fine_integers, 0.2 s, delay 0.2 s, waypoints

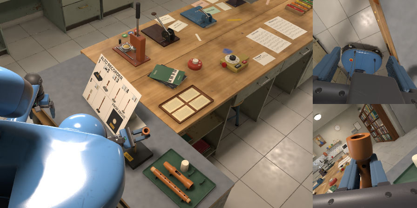R 504 -447 210, 23 -97 11, -86 -26 -43, 24. L 636 54 219, 0 0 -100, 0 -100 0, 94. Base. Camera -480 -320 1409, 70 -12 -71, -10 -99 6
50419,-44691,20990,11013,-13658,17747,2372,63567,5426,21902,-31410,8,11,9400,0,0,0

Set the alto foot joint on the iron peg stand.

51938,-42425,19185,14307,-11269,17041,0,63568,5435,21913,-31411,8,4,9400,13,7,2
